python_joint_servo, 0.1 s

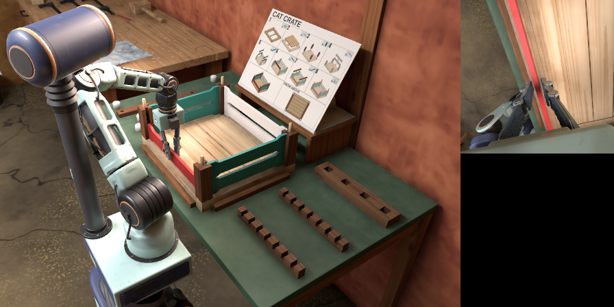R joints 74 -45 110 107 48 63 -72, 290 385 100, 1 0 -100, 100 0 1, 23. Torso joints 365. Base. Camera -230 -784 1001, 45 68 -58, 83 -55 0
arm.servo_j([1.284, -0.789, 1.924, 1.875, 0.836, 1.101, -1.256])
arm.gripper.move(0.023)
torso.move(0.365)
base.move(0.000, 0.000, 0.000)

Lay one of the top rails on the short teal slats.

arm.servo_j([1.282, -0.787, 1.921, 1.874, 0.833, 1.103, -1.254])
arm.gripper.move(0.025)
